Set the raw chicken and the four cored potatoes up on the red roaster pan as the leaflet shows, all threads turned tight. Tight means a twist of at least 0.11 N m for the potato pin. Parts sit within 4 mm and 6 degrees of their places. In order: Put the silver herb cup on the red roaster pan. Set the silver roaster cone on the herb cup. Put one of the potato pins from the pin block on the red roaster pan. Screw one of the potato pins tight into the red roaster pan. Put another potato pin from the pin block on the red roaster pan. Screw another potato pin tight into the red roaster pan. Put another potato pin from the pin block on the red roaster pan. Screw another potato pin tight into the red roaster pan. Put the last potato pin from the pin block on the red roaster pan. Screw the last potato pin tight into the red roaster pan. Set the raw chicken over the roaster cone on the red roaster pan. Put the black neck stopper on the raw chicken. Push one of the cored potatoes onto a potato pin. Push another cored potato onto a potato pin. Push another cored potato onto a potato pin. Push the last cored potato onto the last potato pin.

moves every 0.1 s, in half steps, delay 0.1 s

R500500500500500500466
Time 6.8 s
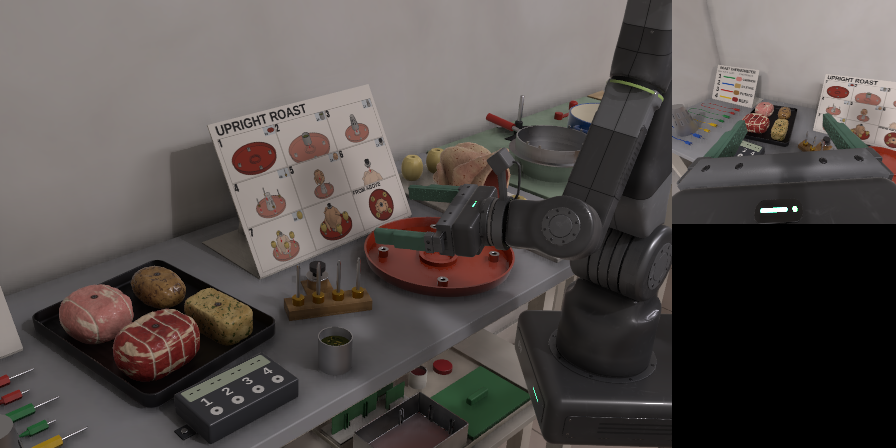C526 R526611502412515545543487589110e608525511

R494514503498500496500
R489538507493500489500
R479562512488498481500
R474580515483496476500
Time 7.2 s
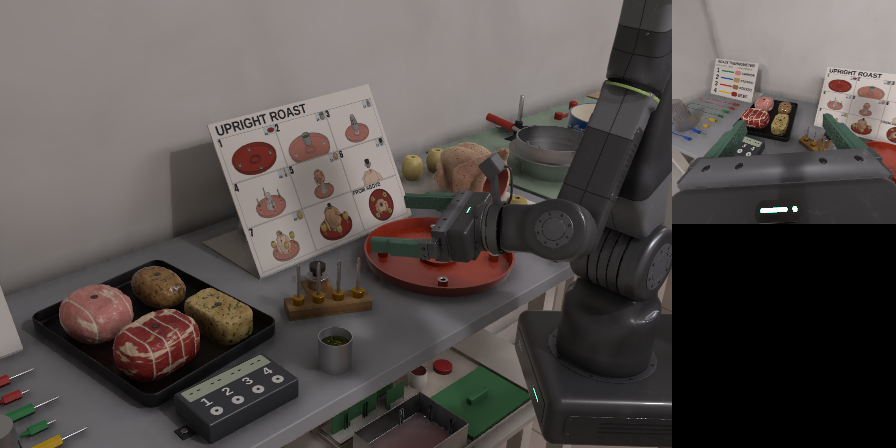C526 R524619503413523544542488590096e604525508

R472590517481496472500
R474592515479498472500
R474592515479498472500
R474592515481498472500
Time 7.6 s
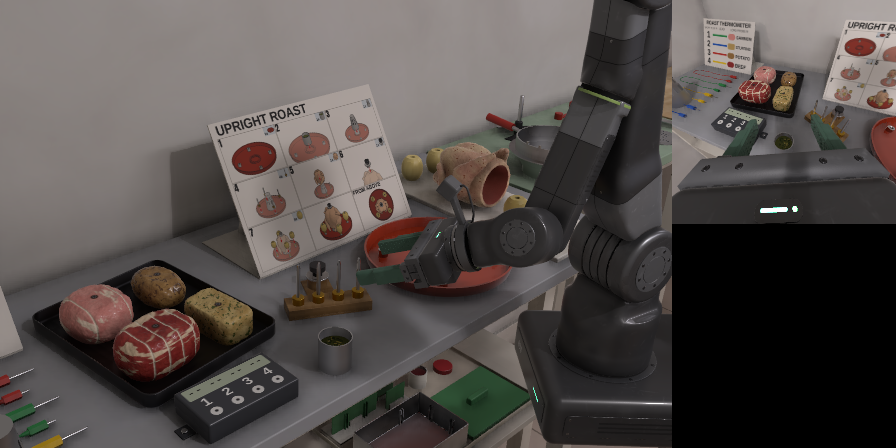C526 R518638506419546537538494592076e592528506

R474588515481496472500
R477584513481496474500
R481570512483498478500
R487552510488498483500
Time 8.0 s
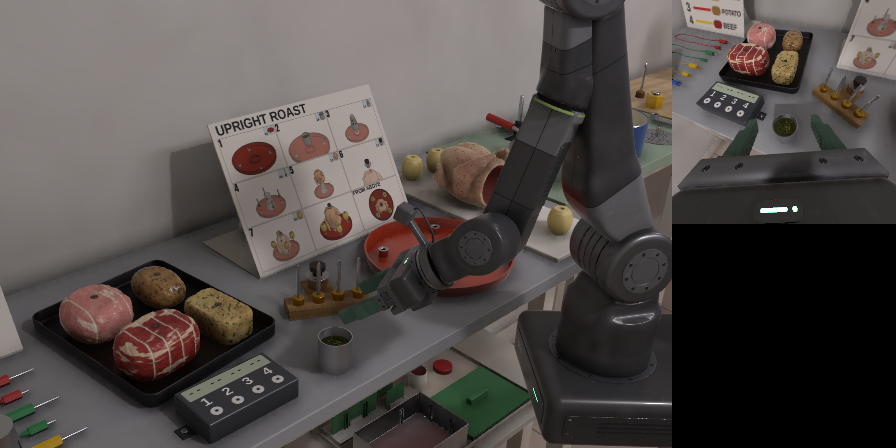C526 R513656509429565528536499593076e577532509

R493530507493498489500
hold
hold
R502500500
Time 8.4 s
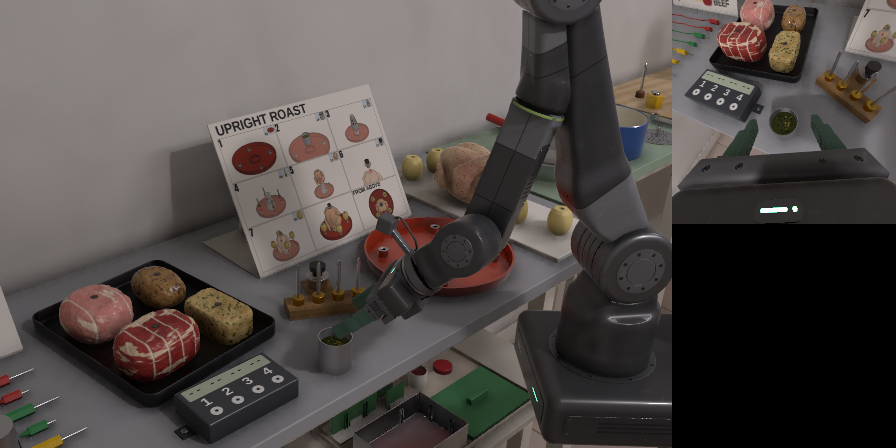C526 R512660510432569525535500594076e573533511

hold
R498504500
R490520503
R483540506
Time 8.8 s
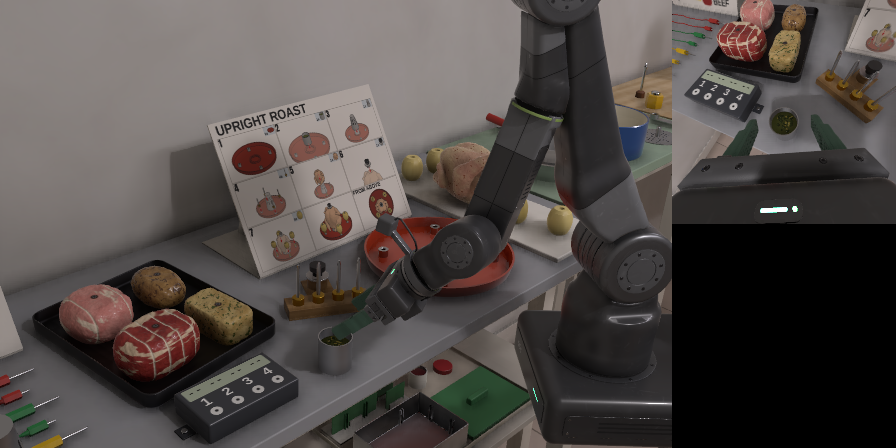C526 R511662510432569525535500594076e570534511

R477554509
R475556509
R479550508
R487538506
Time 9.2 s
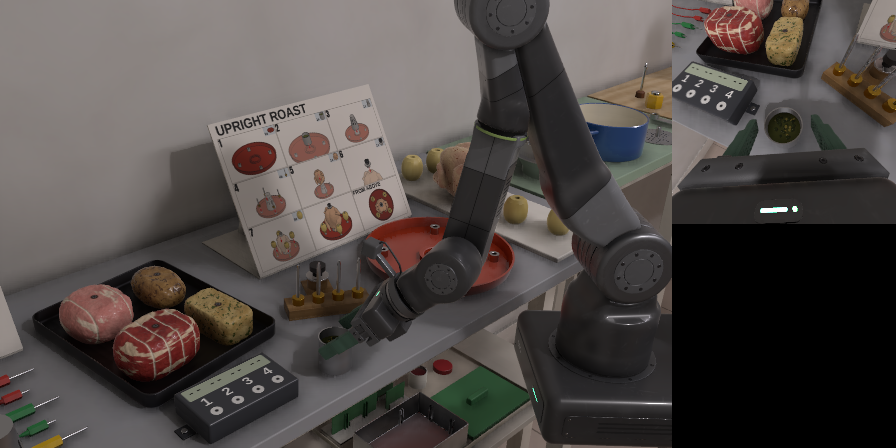C526 R506674512432569525535500594076e554543512

R494520503
hold
hold
hold
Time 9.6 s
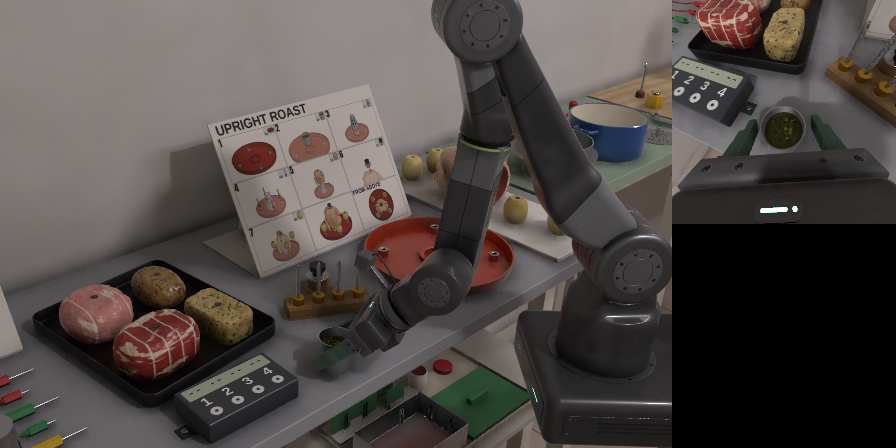C526 R505676512432569525535500594076e550546512

hold
hold
R502498502
hold
hold
R502498500500500500469
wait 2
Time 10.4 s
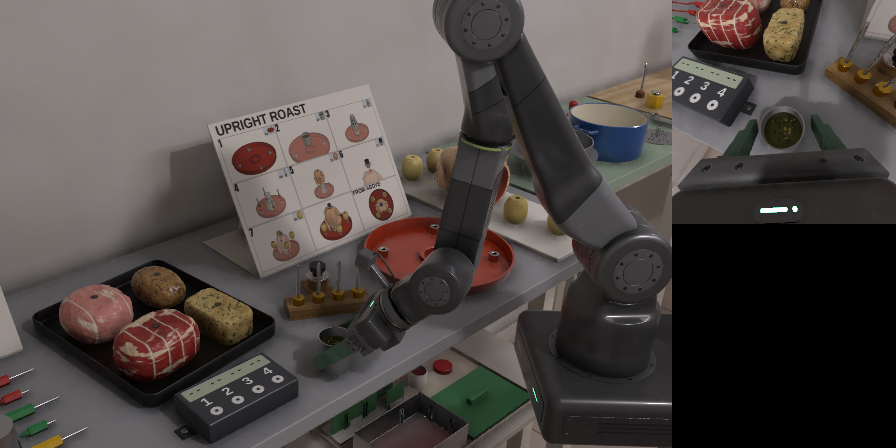C526 R505676512432569525535500594076e550546512

hold
hold
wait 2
R502484500500502500500
R502460500
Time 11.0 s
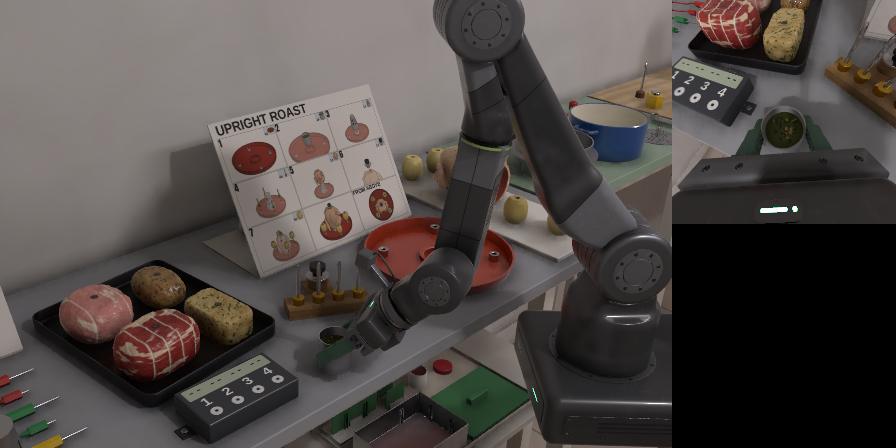C526 R505676512432569526535500594053e552545512

R512438517500510502500
R527428543500522502500
R538438568500530500500
R548458585500532500500
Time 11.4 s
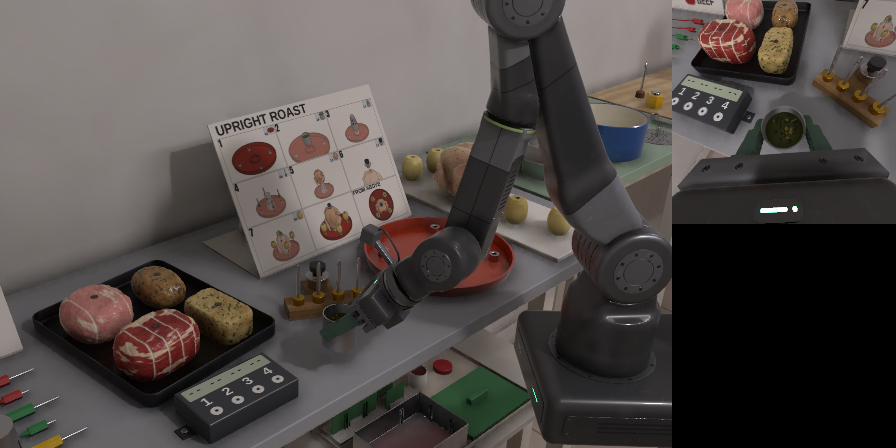C526 R508663518435569533545500589053e569534513

R553470597500530500500
R556476600502530500500
R558480600502530500500
R557484598502530500500
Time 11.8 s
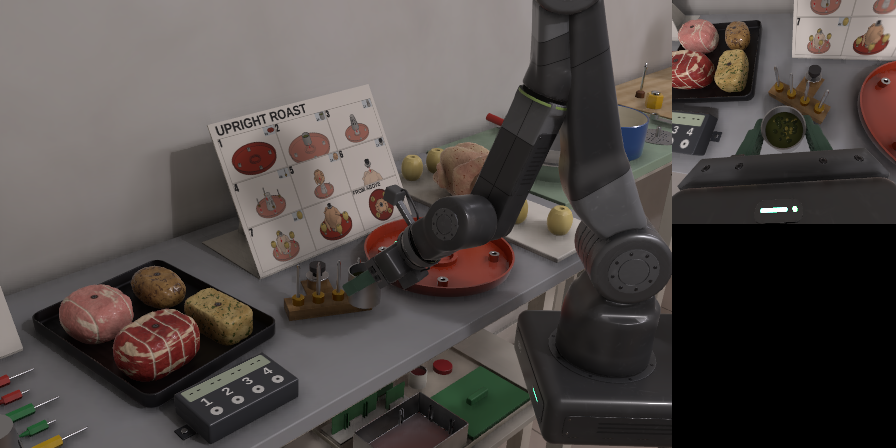C526 R519657538444569546563500577053e581530521

R558488600502532500500
R558494600500532500500
R560500600500530500500
R560506600502530500500
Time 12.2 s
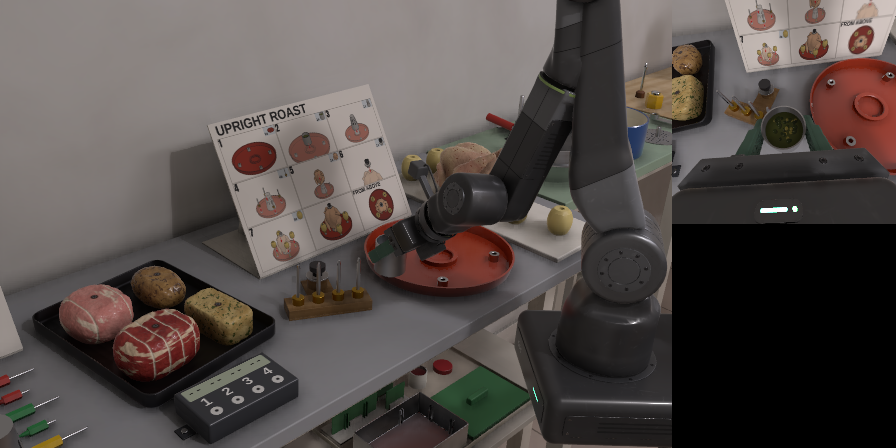C526 R531655559455569557579501562053e588528528

R558512600502532500500
R557518598502530498500
R557522598500530500500
R557524596500530500500
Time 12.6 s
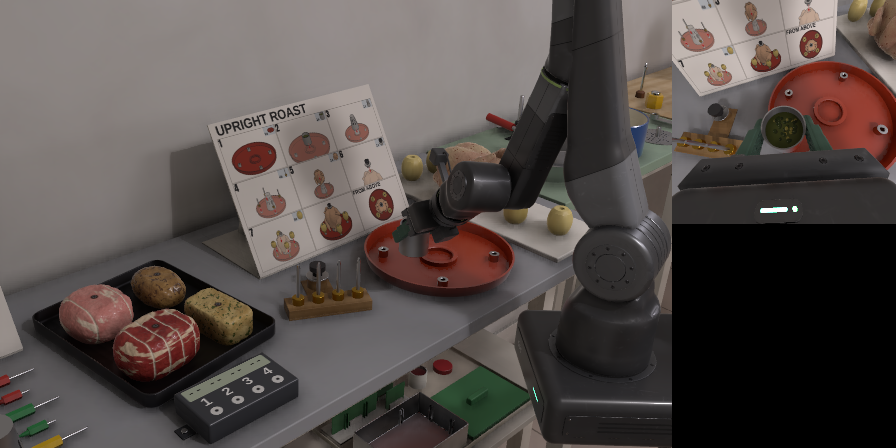C526 R544658580469569565590500543053e588530540

R557526592500528500500
R552526585502528500500
R542526566502524498500
R527526541500518498500
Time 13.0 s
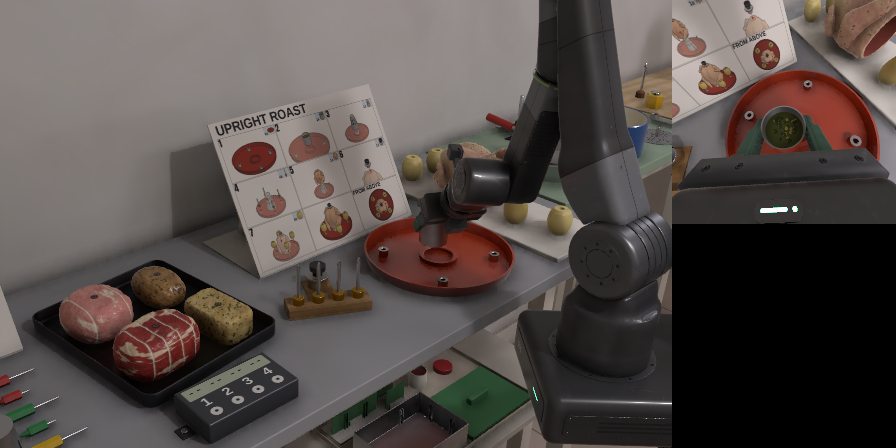C526 R555663599482569570597501524053e586535554

R514520519500510500500
hold
hold
hold
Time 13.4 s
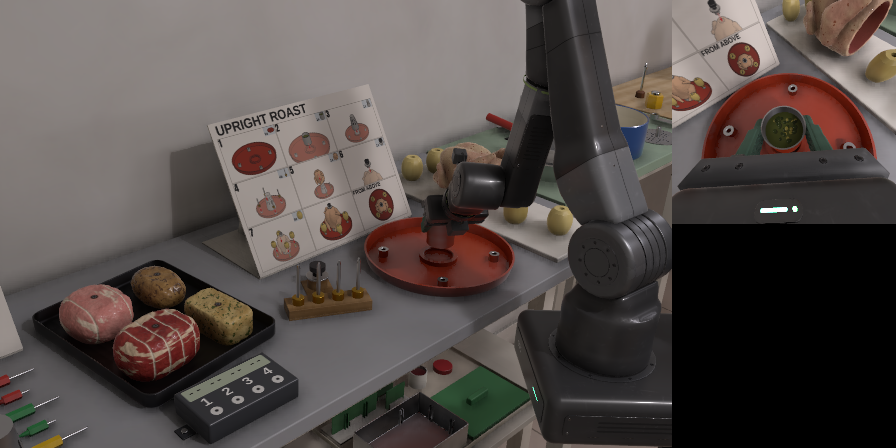C526 R558667603487569571598500518053e584537558

R500500498
R500502498
R500512496
R500522496
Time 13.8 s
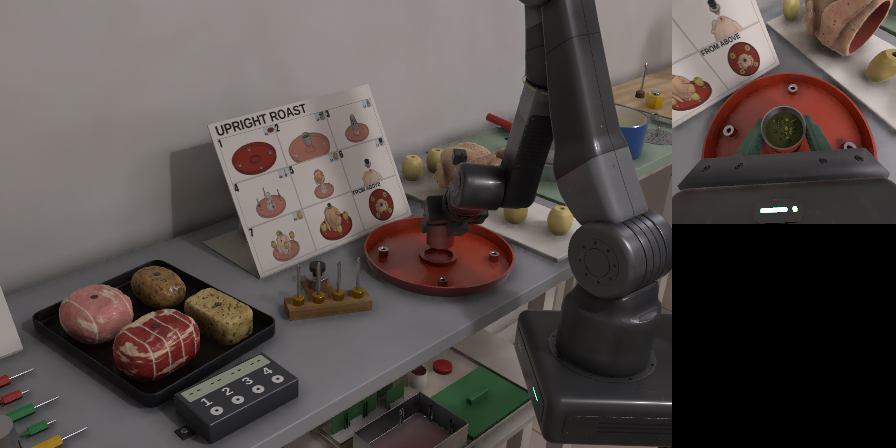C526 R557668602487569571598500518053e583538559

R500524496
R500520498
R500514498
R500514498
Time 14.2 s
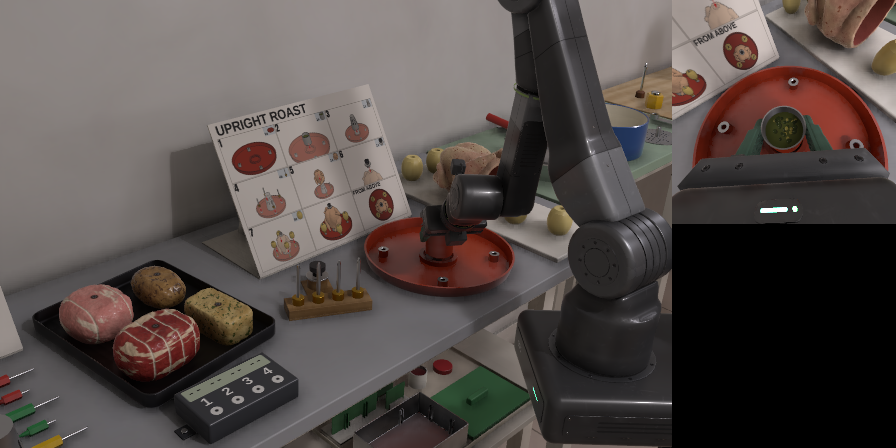C526 R557673602487569571598500518053e579542565

R502512498
R502512498
hold
R500502498
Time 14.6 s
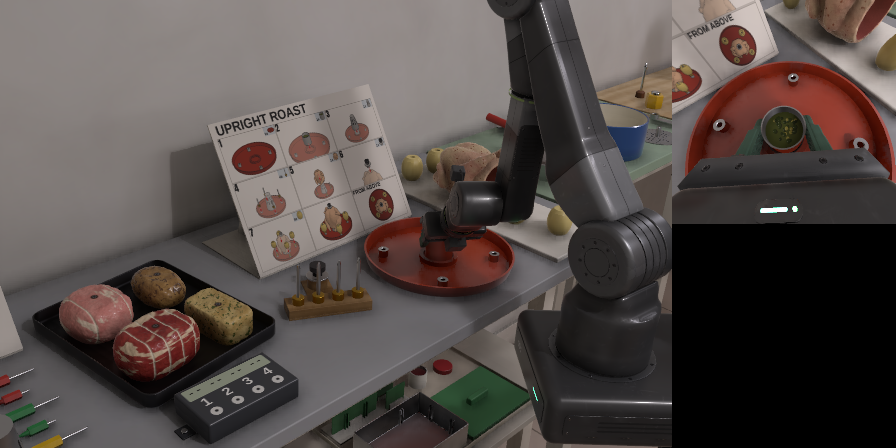C526 R557675602487569571598500518053e578544567

hold
hold
R500498498
hold
hold
hold
R500500498500500500533
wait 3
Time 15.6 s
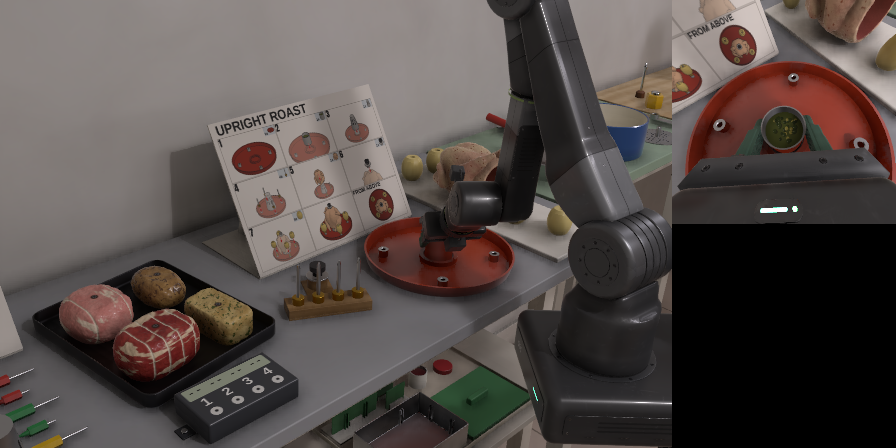C526 R557675602487569571598500518070e577544567

hold
R502498500
R502496498
R502480486
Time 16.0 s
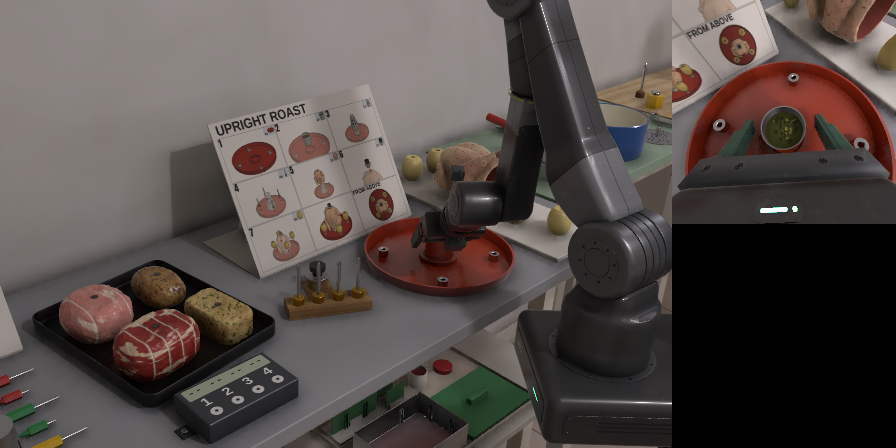C526 R557675602487569571598500518086e578544567

R503460472500496500500
R500438450502488500500
R494428430502482502500
R478430416500478502500
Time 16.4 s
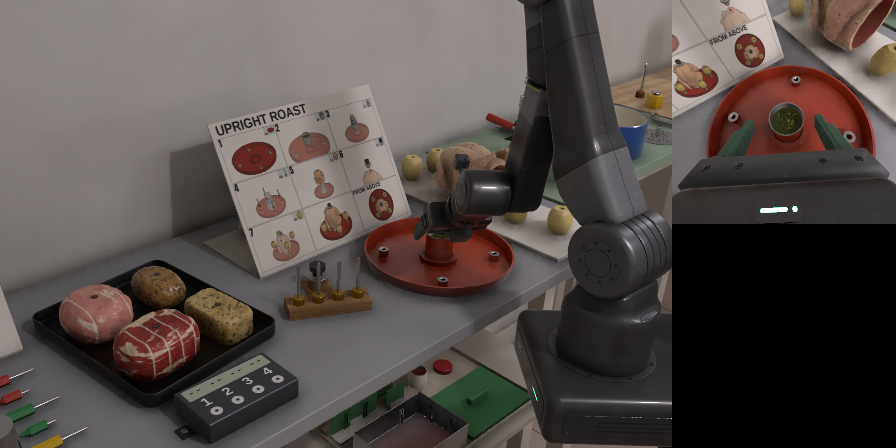C526 R557663593481568571597500525086e587534550

R462440412500476500500
R444454412500476500500
R432466415500476502500
R424474416500478502500
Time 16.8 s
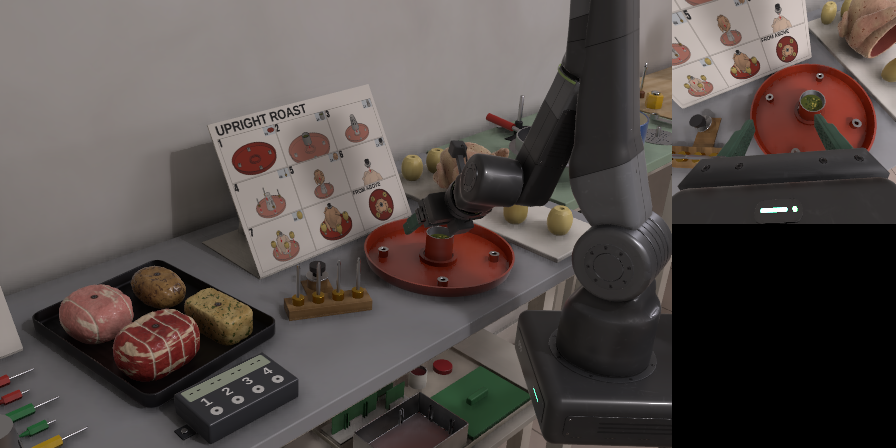C526 R546653574469568566591501542086e594527530

R420478418502478502500
R418480417500478502500
R418482417500478502500
R418484417500478502500
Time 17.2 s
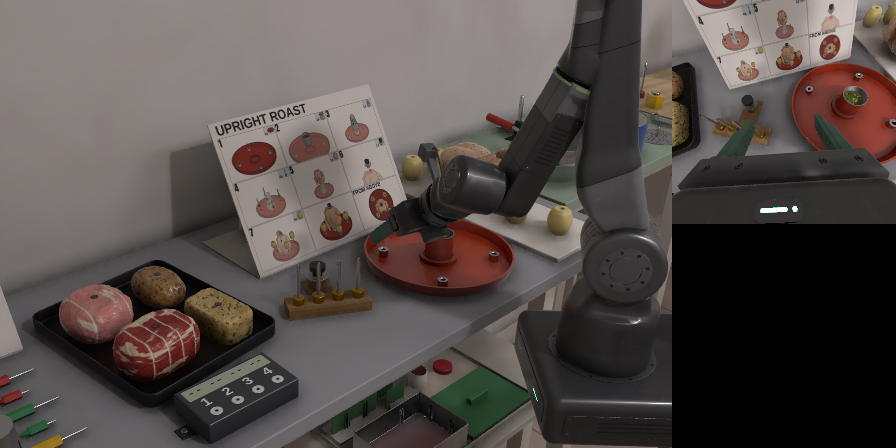C526 R529648556458567561583501556086e592527520

R420484418500478502500
R420484418500478502500
R420486417500478502500
R420488417500478500500
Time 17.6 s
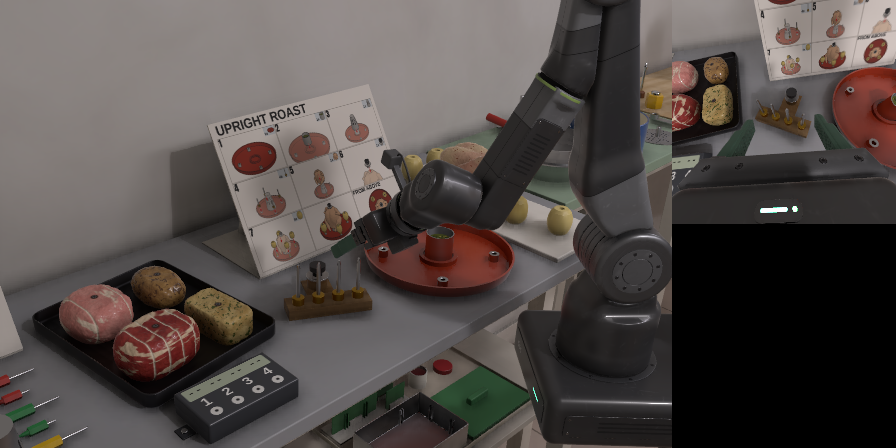C526 R511645538448567554573502568086e586528514

R420488417500478500500
R420488417500478502500
R422488416500478502500
R422490416500478502500
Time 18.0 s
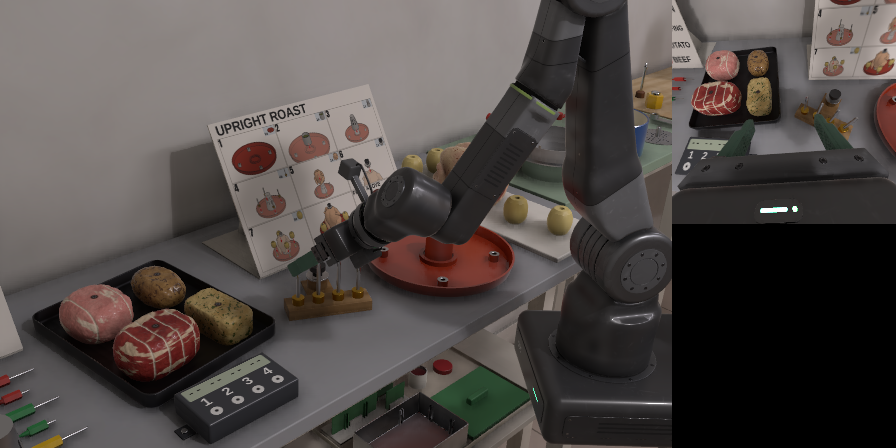C526 R494643520440566545561501579086e580531508

R422492414500478502500
R422492416500478502500
R422492416500478502500
R422494416500478502500
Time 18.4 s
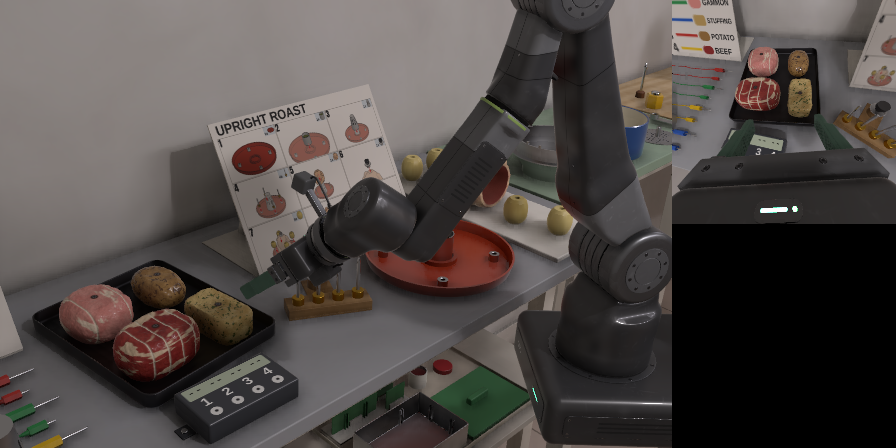C526 R477642502433565536548501588086e571535501

R422496416500478502500
R422496416500478502500
R422496416500478502500
R424498416500478502500
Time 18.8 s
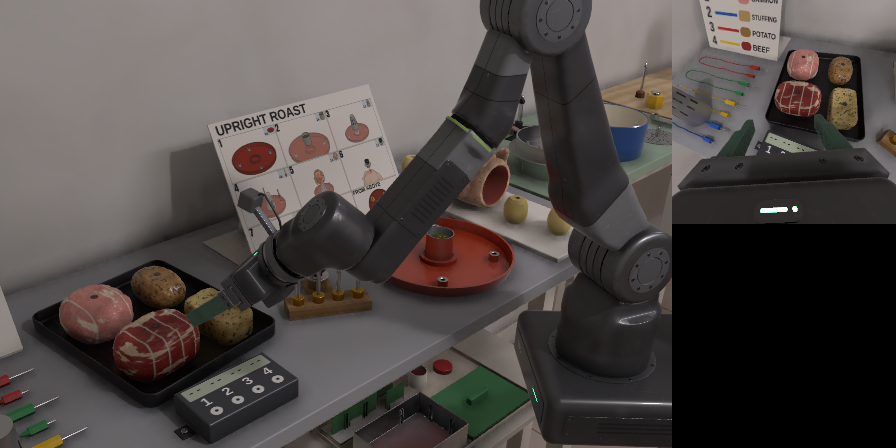C526 R459641484428565525534501594086e562541494

R424498416500478502500
R424498416500476502500
R424500416500478502500
R424502418500478502500
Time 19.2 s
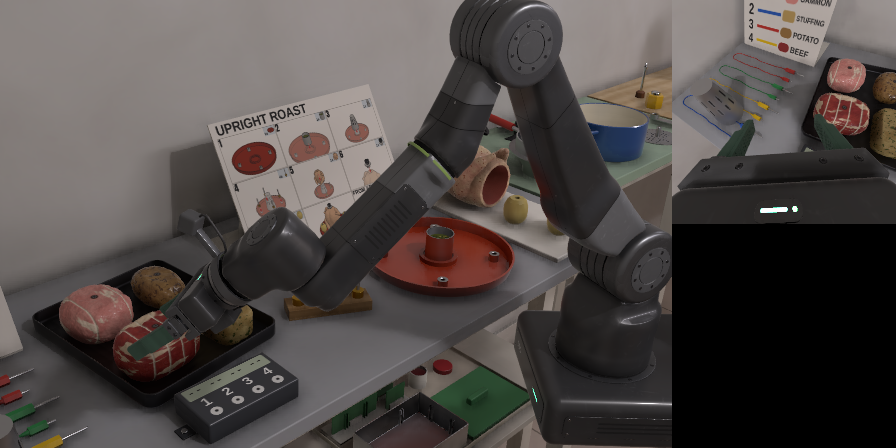C526 R443642465425564514518500598086e553549487

R424502416500478502500
R424502418498478502500
R424502418498478502500
R426502420500478502500
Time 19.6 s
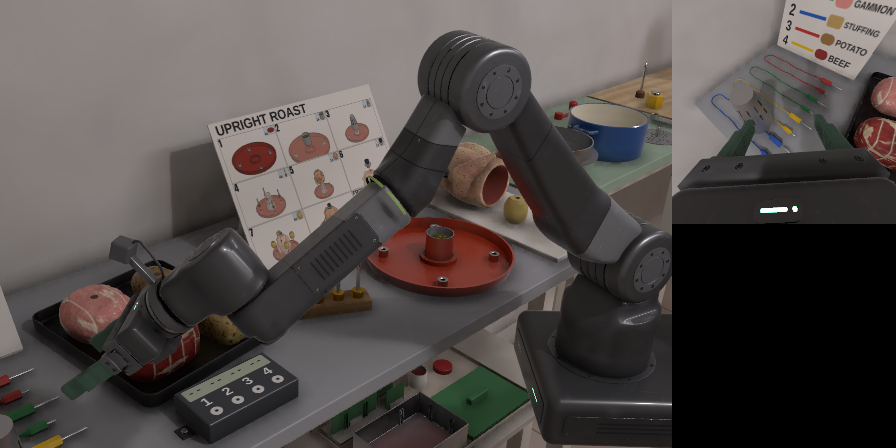C526 R426643447423564501502501600086e544561478

R431504423500480502500
R443504438500484502500
R459500456500488502500
R479496478
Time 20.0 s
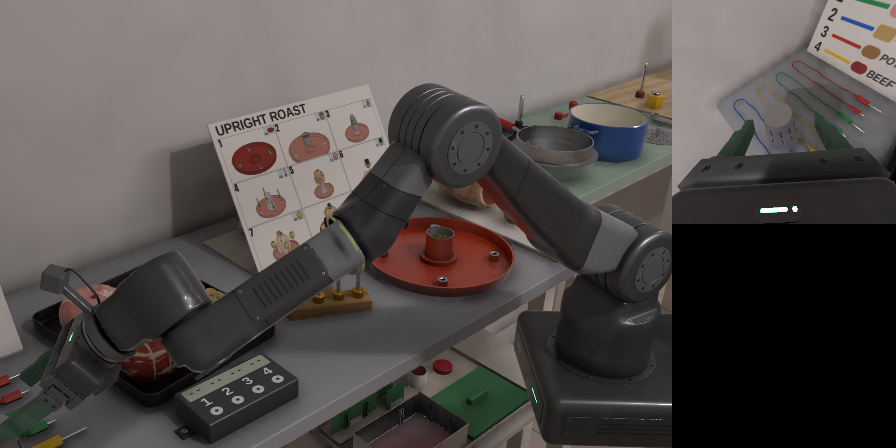C526 R413644433423563492490500599086e537573471

R493496495
R500498502
hold
hold
hold
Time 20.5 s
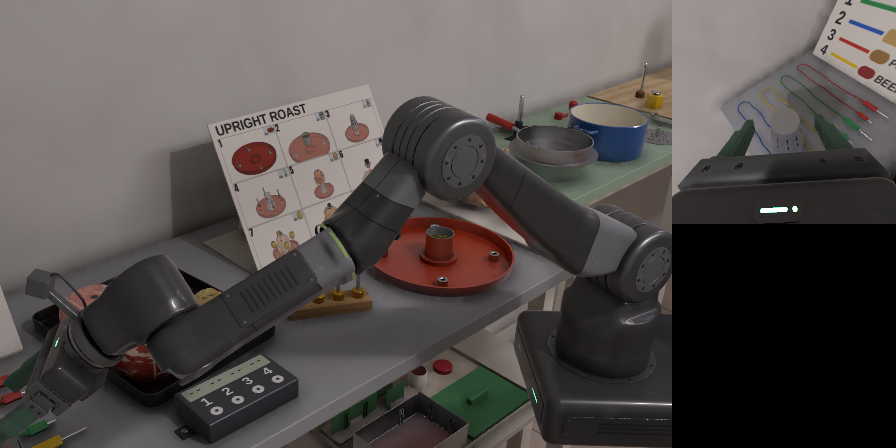C526 R412644432423563491489500599086e536575470

R502498504
R503496506
R503496506
hold
hold
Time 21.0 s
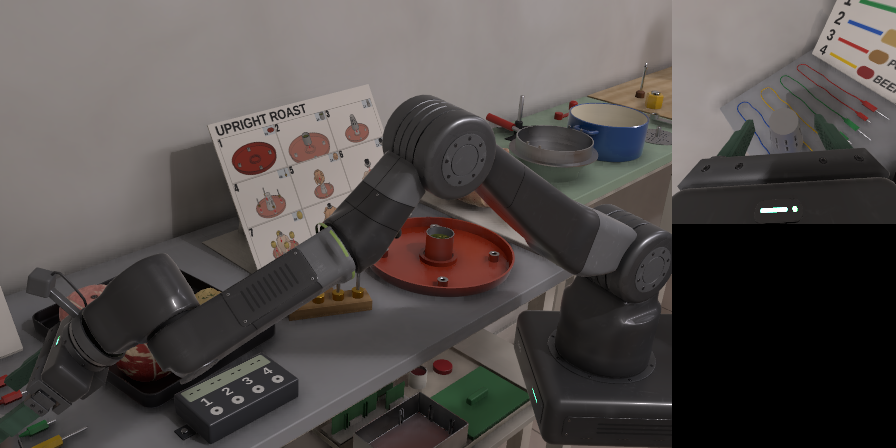C526 R412644432423563491489500599086e536574471

R492518501
R482538500
R476554499
R476554499
R480548498
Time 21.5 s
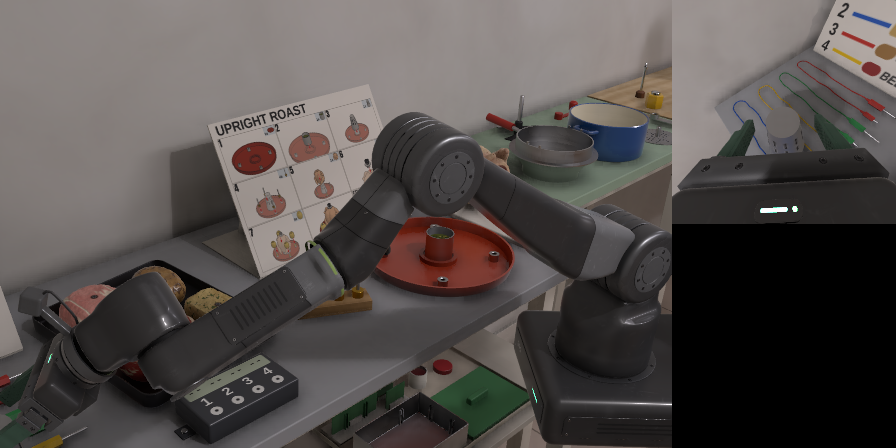C526 R408653432423563492489500599086e531583469

R484536500
R492518501
hold
R502496502
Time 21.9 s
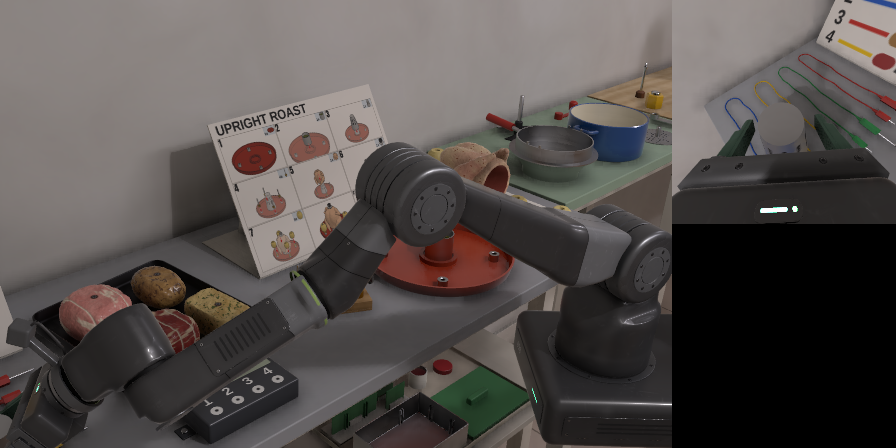C526 R404660432423563492489500599086e529589468

hold
R502498502500498500467
hold
hold
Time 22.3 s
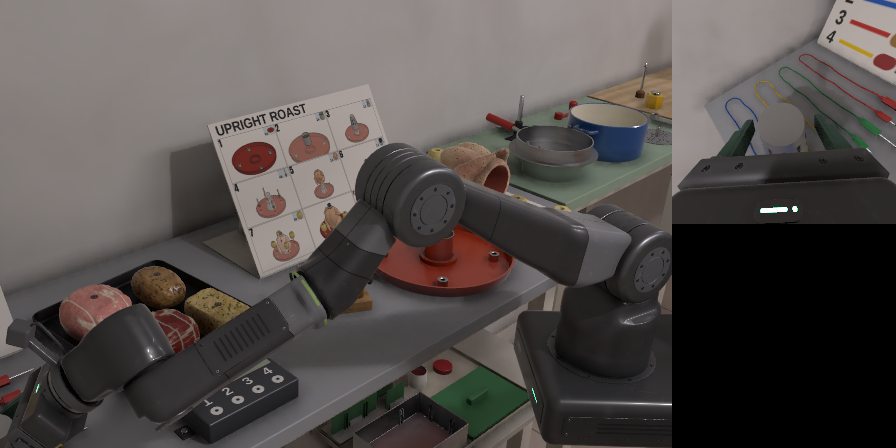C526 R404660432423563491488500599086e529588468

hold
hold
hold
R502498502
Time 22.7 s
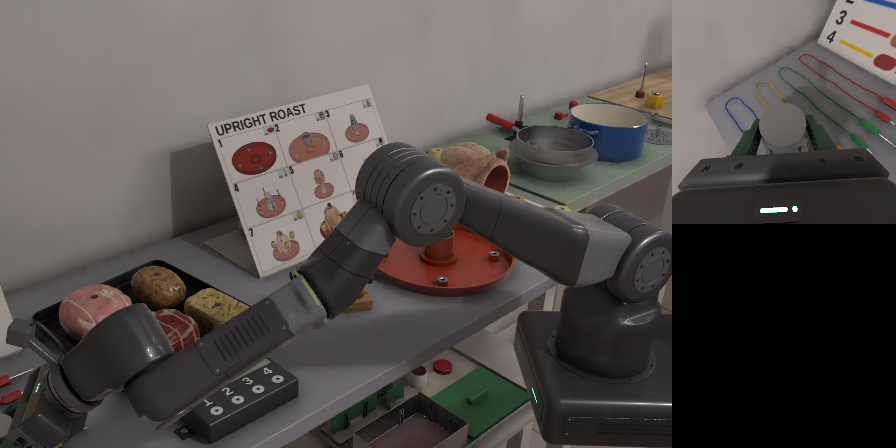C526 R404660431423563491488500599061e529588468

hold
R502494502
R502472502500502500500
R507448507500506502500
R528434531500512502500
R549438557500518500500
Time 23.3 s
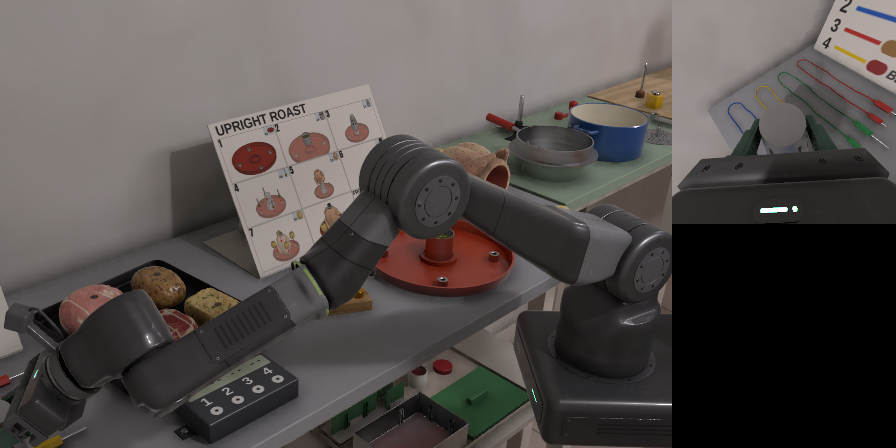C526 R406652434422563495493499600061e531582469

R563446575498520500500
R570460583500520500500
R572468586500520500500
R572468588500522500500
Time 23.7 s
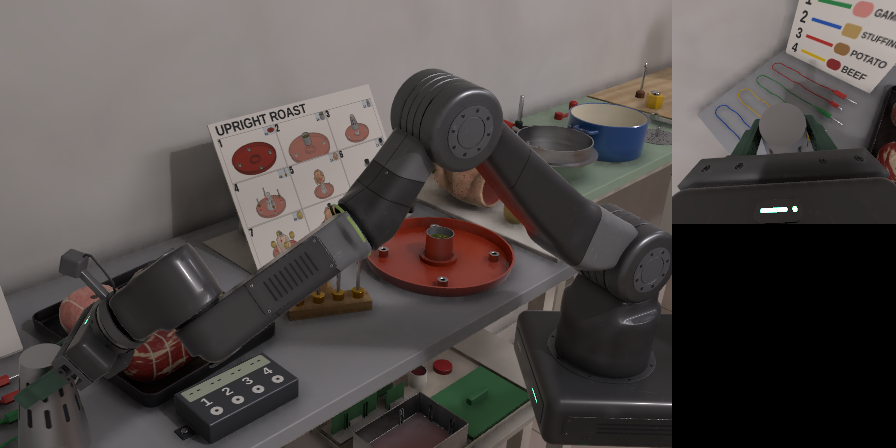C526 R420642450422562506507500600061e541564478

R572468588500522498500
R574470588500522498500
R574472588500522500500
R574472588500520500500
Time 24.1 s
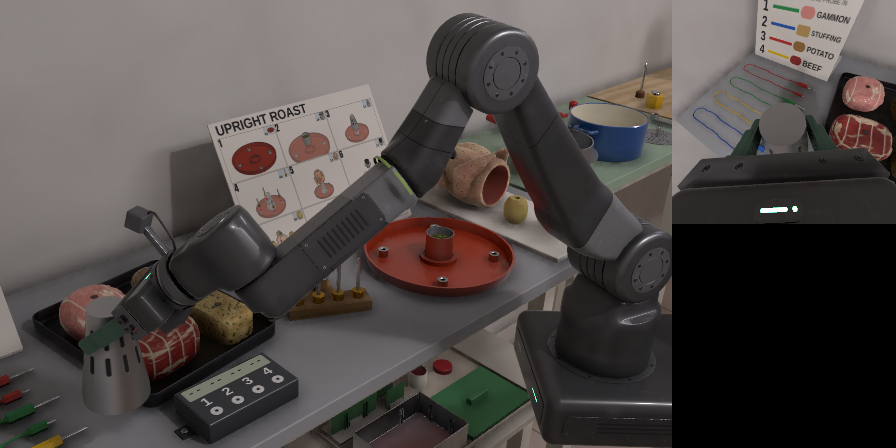C526 R436636468424562518523500597061e551550487

R574474588500520500500
R575478590500522500500
R576480588500522500500
R576480588500522498500
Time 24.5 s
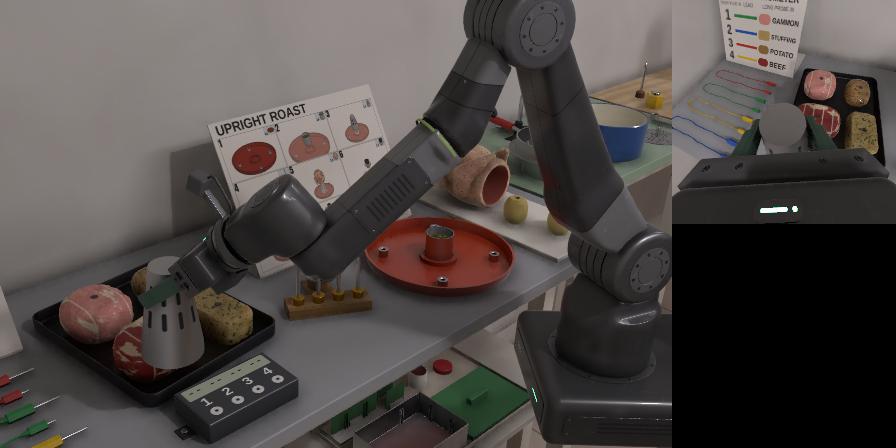C526 R452631487427562529537500593061e562541495

R577482590500522498500
R577484590500522500500
R577486590500522500500
R576488588500522500500
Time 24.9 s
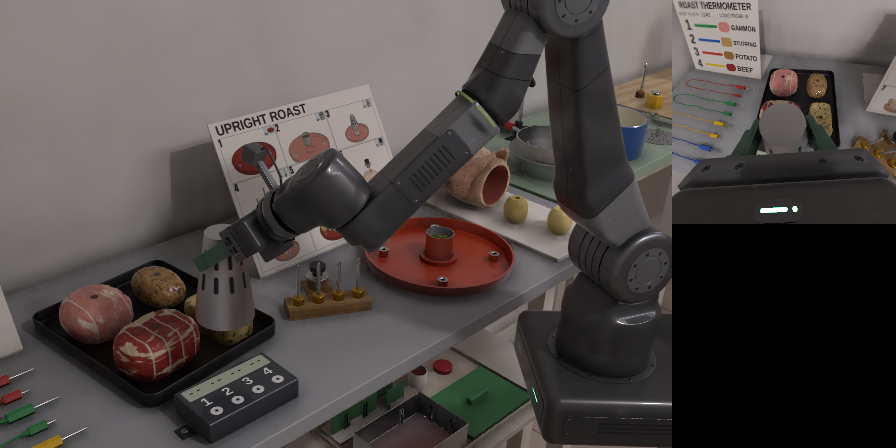C526 R468628505433563539551501586061e574534503

R578492588500522500500
R578492588500522500500
R579494590502522500500
R578496588502522498500
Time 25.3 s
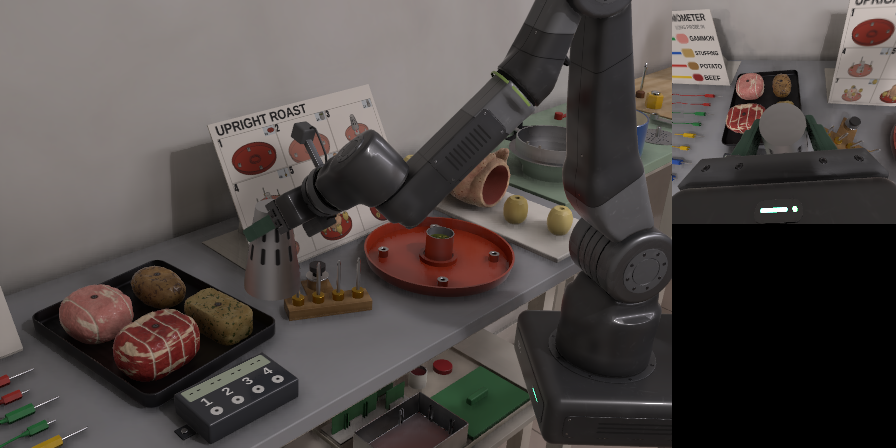C526 R484627524440562549564501577061e585529509

R576498588500522498500
R578500588500522500500
R578502588500522500500
R578504586500522500500
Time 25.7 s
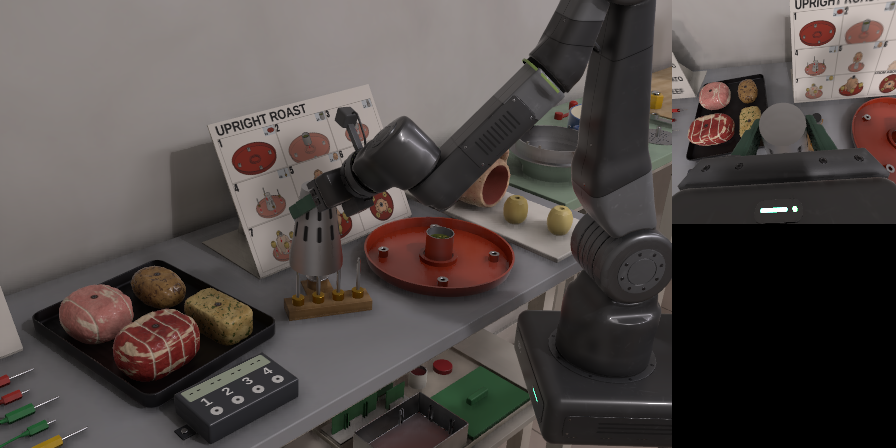C526 R501627542448563558575500566061e595526514

R578504586500522500500
R578506586502522500500
R578510586502520500500
R576512584500520500500
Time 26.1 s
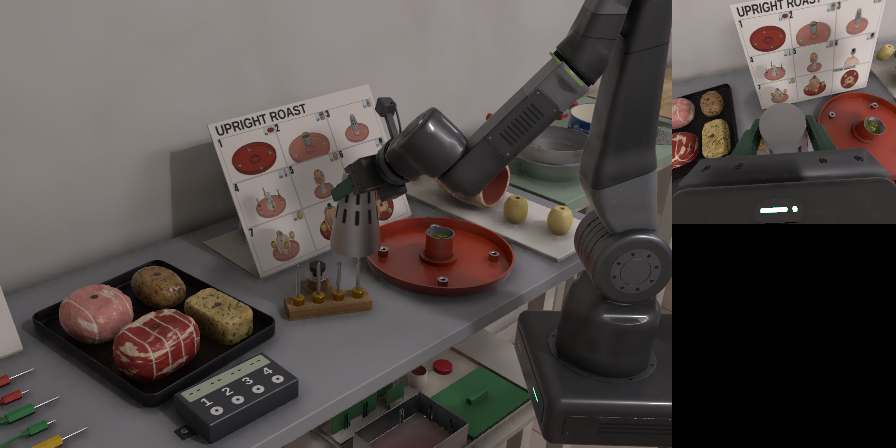C526 R517629561458563565584500554061e603525518

R576514584500522500500
R576514584500522498500
R578516584500520498500
R578518582500520500500
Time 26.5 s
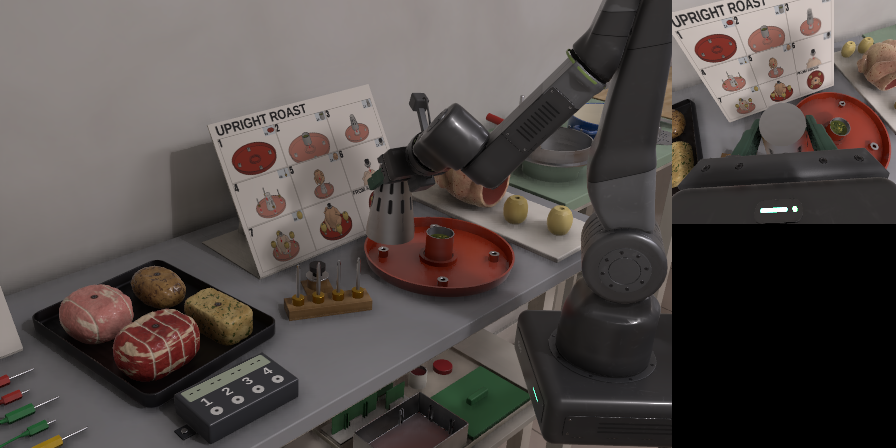C526 R534632579468563571591500541061e607525520

R578520582502522500500
R574520582502522500500
R571520578500520500500
R566520569500518500500
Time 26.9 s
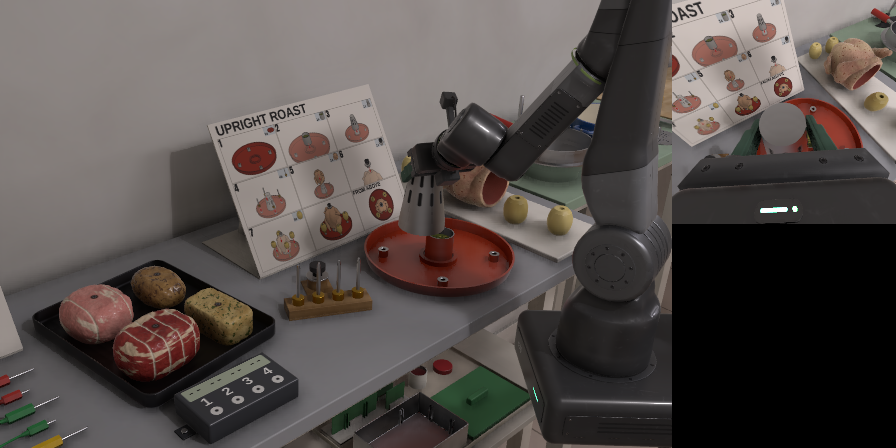C526 R550636596479563575596500527061e605525525

R548522549500514500500
R527524529500510500500
R512516513
hold
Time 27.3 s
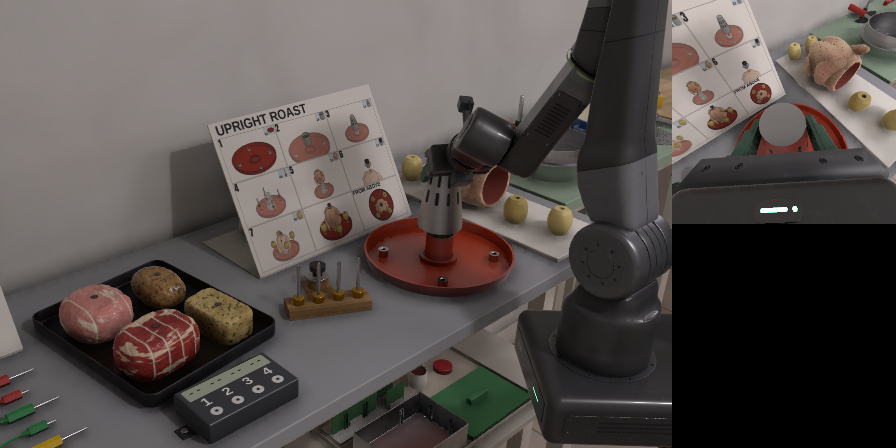C526 R557641604485563576598500519061e603526531

R500498498
hold
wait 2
R500498496
R497500494
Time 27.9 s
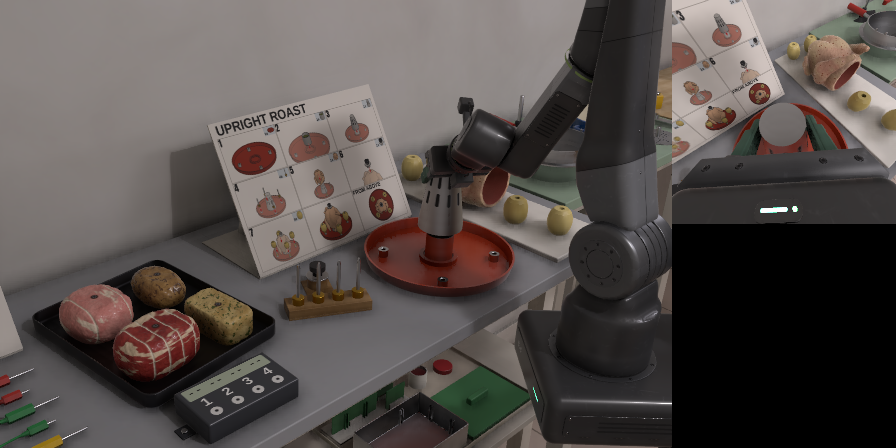C526 R557641604485563576598500519061e603526531

hold
hold
hold
R502516498
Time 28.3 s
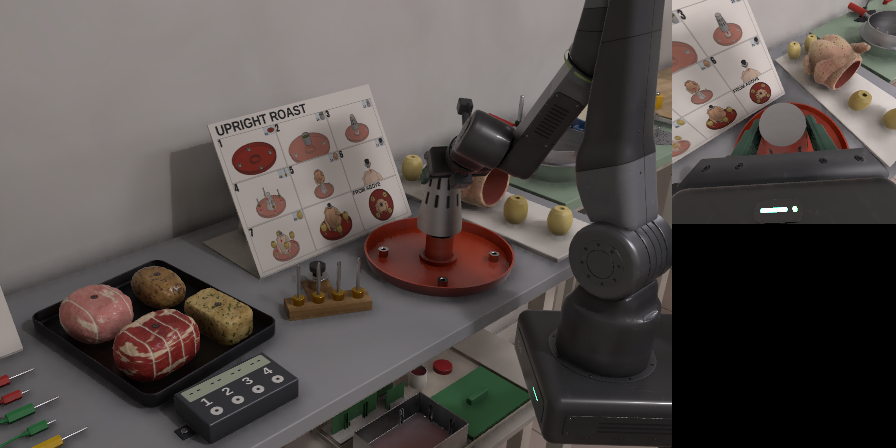C526 R556641603485563576598500519061e602526531

R504536498
R504550500
R502550498
R502544498
